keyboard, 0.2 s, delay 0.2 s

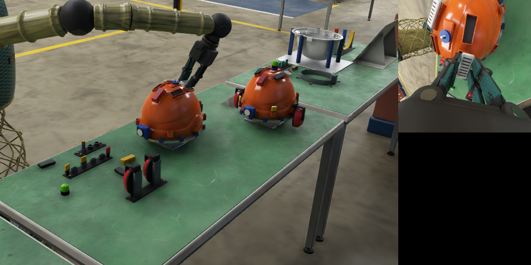R -7 600 1698, -43 90 1, 76 37 -54, 25. Base. Camera 875, 2 43 90, 100 -5 0

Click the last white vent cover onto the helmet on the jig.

> d5 f12 w20 i1 q2 j1 x25
